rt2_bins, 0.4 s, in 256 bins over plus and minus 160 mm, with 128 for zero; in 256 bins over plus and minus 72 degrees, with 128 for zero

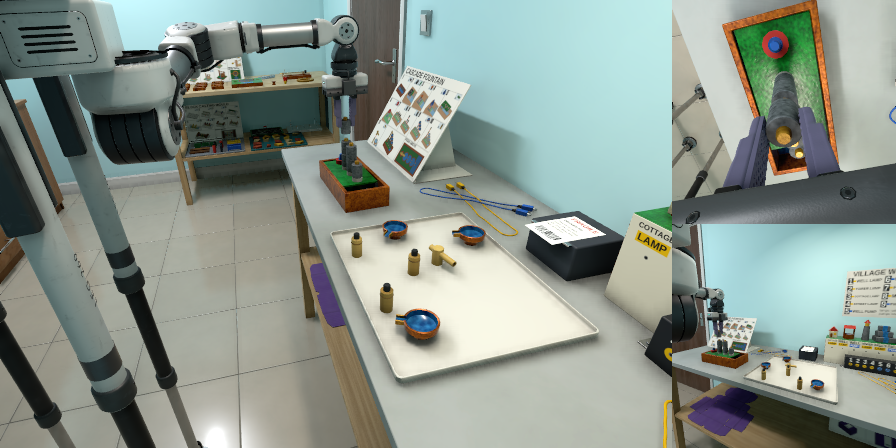R 711 309 986, 0 0 -100, 100 -8 0, 26. Base. Camera 315 -689 1262, 29 83 -48, 93 -35 -4

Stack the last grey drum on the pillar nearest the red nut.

0 129 128 120 128 128 128 222 128 128 128
